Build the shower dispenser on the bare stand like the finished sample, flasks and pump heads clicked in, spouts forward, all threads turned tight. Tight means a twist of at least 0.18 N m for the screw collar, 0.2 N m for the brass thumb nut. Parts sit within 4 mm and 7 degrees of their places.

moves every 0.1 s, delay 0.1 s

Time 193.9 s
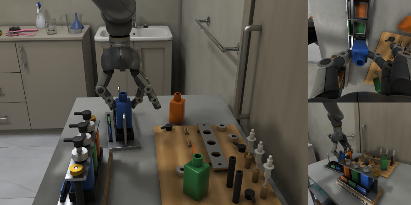C525 R477599465500600500599500516038t500468675i530594677m500530677r470600675e414461431

R498510500
R498510500500500499500
R500508500
R500505500
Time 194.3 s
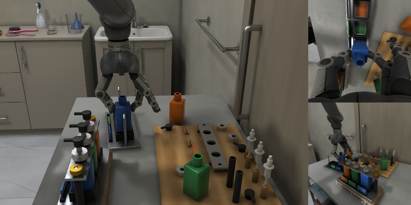C525 R477602465502600500599499516038t500468675i530594677m500530677r470600675e415462432

R500503500
hold
hold
R500500500
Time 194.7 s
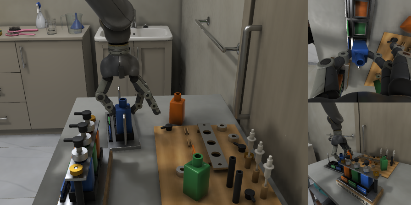C525 R477604465502600500599498516038t500468675i530594677m500530677r470600675e416463432

hold
R500501500
R500507500
R500513500
R500514500
R499512499
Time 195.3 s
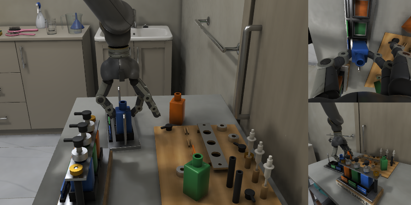C525 R477607465502600500599498516038t500468675i530594677m500530677r470600675e418464433

R499510499
R500511499
R500513499
R500513499
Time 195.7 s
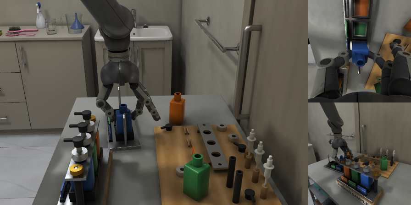C525 R477609465502600500599498516038t500469674i530594677m500530677r470600675e420465434

R500513499
R500512499
R500508499
R500504499
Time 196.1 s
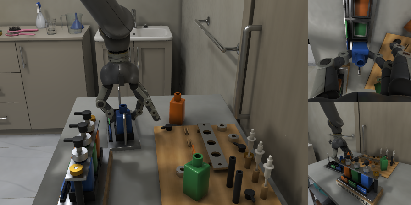C525 R477609465502600500599498516038t500469674i530594677m500530677r470600675e420465434

R500503499
hold
hold
R500501499
R500498499
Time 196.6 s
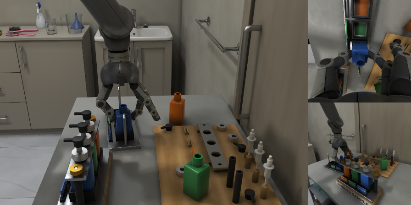C525 R477609465502600500599498516038t500469674i530594677m500530677r470600675e419465434

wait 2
R500499499t500521493m500467487
R500500499t500499500m500499500
Rt500499500m500501500
Rt500498500m500502500
R500500500t500497500m500502500
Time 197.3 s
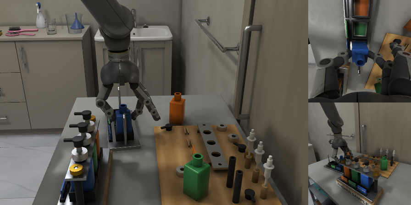C525 R477609465502600500599498516043t500466675i530594677m500533678r470600675e419465434

R500498500t500494500i500509496m500505500r500507496
R500492500t500493501i500517491m500505500r500514491
R500485500500501500500t500496501i500517490r500518487
R502473499500503500500i500515490r500517488
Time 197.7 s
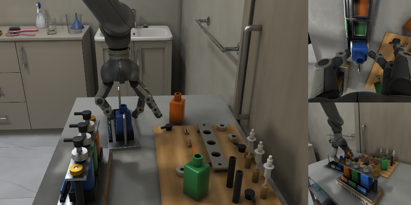C525 R477607465502600500599498516053t500461675i530606671m500537678r470608670e418464433

R504463498500508500500i500513490r500512491
R511465494500520500500i500512491r500507494
R518474490500533499500i500508493r500503497
R524487487500542499500i500505496
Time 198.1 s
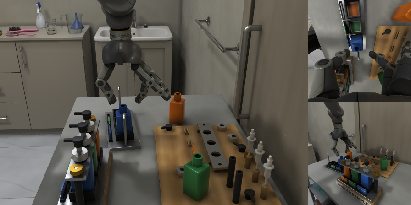C525 R480592463503600500600497493055t500460676i530621660m500538678r470622659e411459431

R527496486500547499500r500505496
R528500486499549499500r500505496
R527500486499549499500
R527500486499548499500
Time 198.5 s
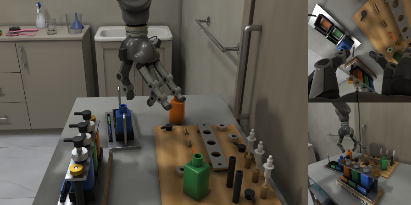C525 R492590457503600497570496428055t500460676i530625657m500538678r470624657e414462435

R527500485499548499500
R528500485499549499500
R528500486499549500500
R527500486499549500500
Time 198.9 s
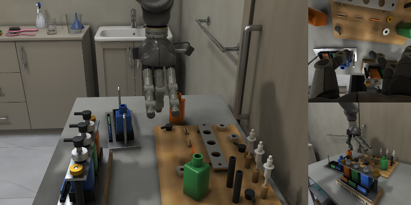C525 R504590450500600494502494400055t500460676i530625657m500538678r470623658e420468441

R528501485499549500500
R528502485499548500500
R528505485499548500500
R527517485499548500500
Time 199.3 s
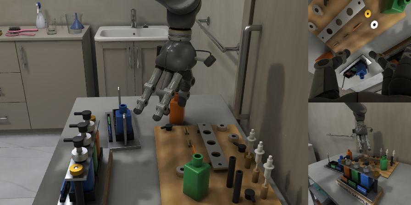C525 R516591444494600495433493426055t500460676i530625657m500538678r470623658e430478445

R526531485499546500500e528537500
R522540487500539500500
R517541490500531500500
R510534494500519500500
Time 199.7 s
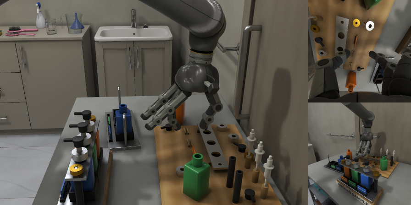C525 R527605438491600499402491483055t500460676i530625657m500538678r470623658e442494446

R504525497500508499500
R501514499
R500506500500500499500
R500502500
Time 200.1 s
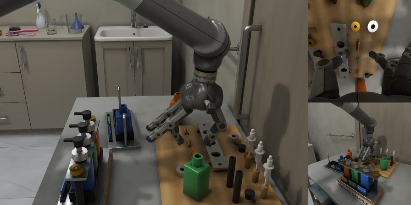C525 R529614437491600500401491495055t500460676i530625657m500538678r470623658e446503446

hold
hold
hold
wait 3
R500501500500501500500t500508500m500492500
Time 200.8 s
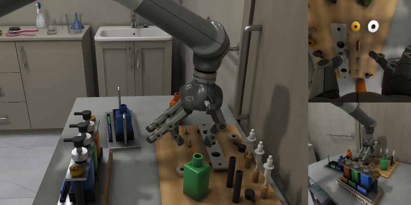C525 R529614437491600500400491495055t500460676i530625657m500538678r470623658e446503446

R500502499t500512500m500488500
R500503499t500512500m500488500
R500503500t500512500m500488500
R500502500t500512500m500488500
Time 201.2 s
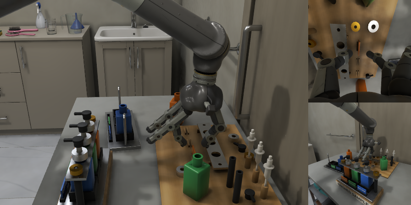C525 R529615437491600500400491496036t500469676i530625657m500529678r470623658e447503446

R500503500t500510497i500498501m500485495r500499500
R499507500t500502500i500500499m500498500r500501499
R499510500t500507498i500500499m500491497
R500510500t500519493i500495504m500474488r500500499
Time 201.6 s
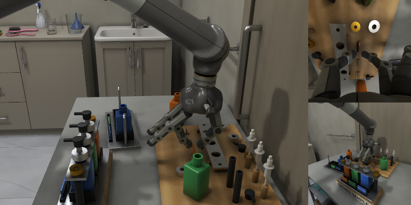C525 R529617437491600500400491496012t500480675i530623658m500515676r470620661e447504446

R500507500t500502499i500501500m500497499r500503497
R500503500t500513495i500499502m500483493r500501499
Rt500494503i500503497m500513506r500506494
Rt500493504i500501499m500514507r500503497
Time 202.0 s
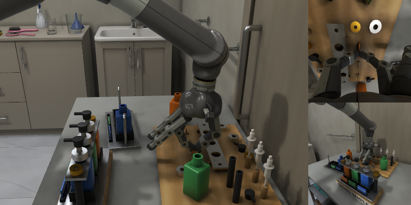C525 R529620437491600500400491496000t500486673i530624658m500507673r470619662e448506446

Rt500491504i500502498m500517507r500505496
Rt500495502i500503497m500507502r500503497
Rt500499500i500504496m500499499
Rt500501499m500496498r500505496
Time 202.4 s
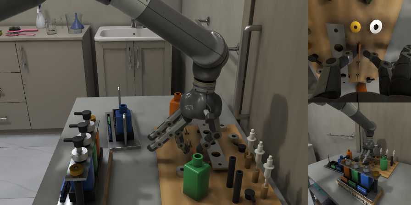C525 R529621437491600500400491496019t500479677i530622659m500521680r470620662e448506446

R500499499t500502499
Ri500503497
R500499500m500499500r500505496
hold
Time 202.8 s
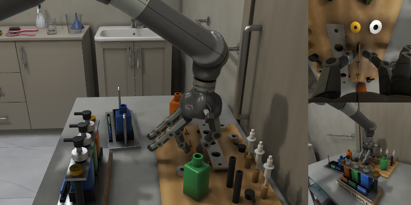C525 R529620437491600500400491496014t500480676i530621660m500518678r470622660e448506446

Rr500502498
Rt500505500m500495500
hold
Rt500505500m500495500
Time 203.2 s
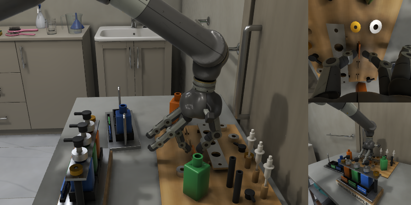C525 R529620437491600500400491496012t500481676i530621661m500517678r470624657e448506446

Rt500505500m500495500
Rt500505500m500495500
Rt500505500m500495500
Rt500502499m500496498r500499501
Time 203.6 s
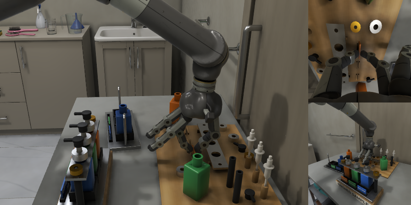C525 R529620437491600500400491496002t500487676i530621661m500511679r470625657e448506446

Rt500505497i500501499m500490495r500495504
Rt500508495i500496503m500485492r500493506
Ri500493505r500493506
R500497500t500509496i500493505m500485493r500492506
